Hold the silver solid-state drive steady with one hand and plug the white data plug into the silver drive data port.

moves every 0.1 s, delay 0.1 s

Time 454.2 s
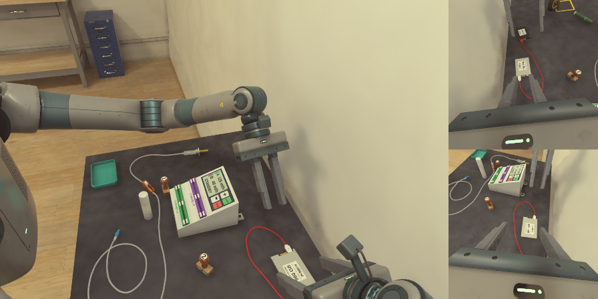C539 R539646333475572565593500537090e496626236 L531646375525576440407500462030e443627449

hold
hold
hold
hold
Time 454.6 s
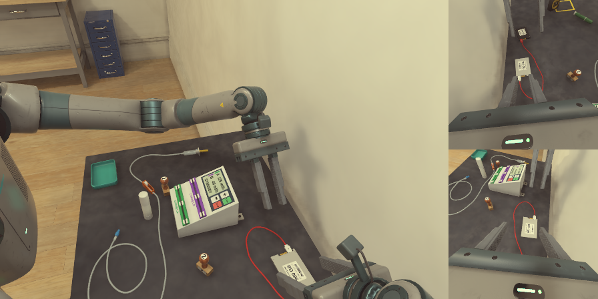C539 R539646333474572565593500537090e496626236 L531646375525576440407500462030e443627449

hold
hold
hold
hold
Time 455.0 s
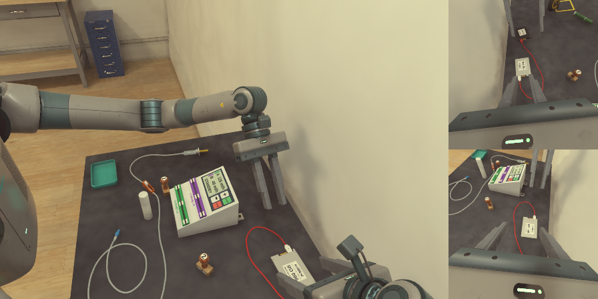C539 R539646333474572565593500537090e496626236 L531646375525576440407500462030e443627449

done
